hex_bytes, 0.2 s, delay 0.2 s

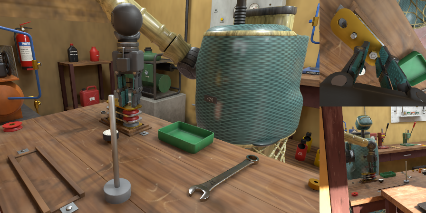R -92 178 637, 0 100 0, 97 0 -23, 26. Camera 1075, 0 30 95, 100 0 0

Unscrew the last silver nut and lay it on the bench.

7FE8018058057F8C84C38
